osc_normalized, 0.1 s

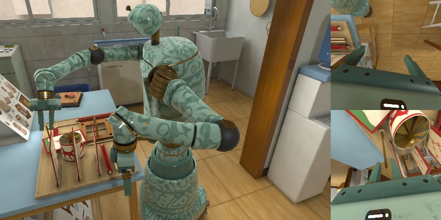R 579 162 181, 2 50 -87, -100 3 0, 28. L 239 486 176, 1 -1 -100, 0 100 -1, 110. Base. Camera 208 1031 717, -14 -87 -48, -99 15 2

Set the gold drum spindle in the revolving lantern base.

[0.001, 0.002, -0.031, 0.000, 0.000, 0.000, 0.50, 0.000, 0.000, 0.000, 0.000, 0.000, 0.000, -1.00, 0.000, 0.000, 0.000]
